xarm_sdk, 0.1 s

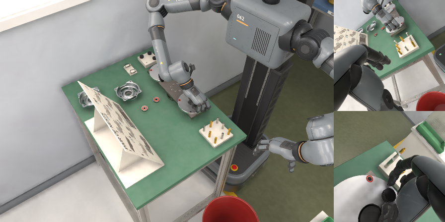R 366 -54 59, 1 1 -100, -8 100 1, 19, tips 17 22 108, 26 70 109, 6 44 75, -13 40 67. L 449 380 242, 0 0 -100, 0 100 0, 96, tips 17 13 122, 29 -106 123, 6 -107 125, -18 -107 121. Base. Camera 1039 502 1124, -41 -47 -78, -74 68 -3
right.set_servo_cartesian([366.1, -53.7, 59.0, 179.7, 0.4, -175.4])
right.set_gripper_position(166)
right.move_thumb(17.1, 21.7, 107.8)
right.move_index(26.1, 70.2, 109.2)
right.move_middle(5.6, 43.7, 74.8)
right.move_ring(-13.1, 40.1, 66.6)
left.set_servo_cartesian([448.8, 380.2, 241.8, -180.0, 0.0, -179.8])
left.set_gripper_position(850)
left.move_thumb(16.9, 12.7, 121.9)
left.move_index(29.1, -106.0, 123.5)
left.move_middle(5.6, -106.9, 124.6)
left.move_ring(-18.0, -107.0, 121.0)
base.move(0.0, 0.0, 0.0)

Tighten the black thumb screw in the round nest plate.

right.set_servo_cartesian([365.8, -52.3, 59.9, 180.0, 0.0, -159.9])
right.set_gripper_position(170)
right.move_thumb(16.8, 21.8, 107.9)
right.move_index(26.4, 70.3, 109.2)
right.move_middle(5.6, 43.7, 75.0)
right.move_ring(-13.1, 40.1, 66.8)
left.set_servo_cartesian([449.1, 380.3, 241.6, -179.9, 0.1, -179.7])
base.move(-0.1, 0.0, 0.0)
